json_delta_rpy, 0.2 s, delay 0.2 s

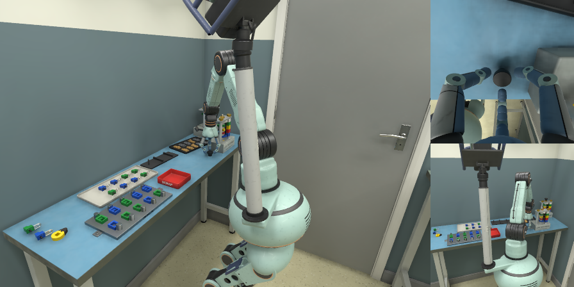R 330 -291 35, 1 -1 -100, -51 -86 1, 47, tips 0 -31 147, 28 16 146, -27 16 147. Base. Camera -291 897 597, 41 -84 -36, -89 -45 3

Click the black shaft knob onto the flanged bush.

{"arm": {"position": {"x": -0.1, "y": 0.3, "z": -0.9}, "grip": 0.12, "thumb": {"thumb_x": 0.0, "thumb_y": 0.6, "thumb_z": -0.8}, "middle": {"middle_x": 1.1, "middle_y": -1.0, "middle_z": -1.2}}}
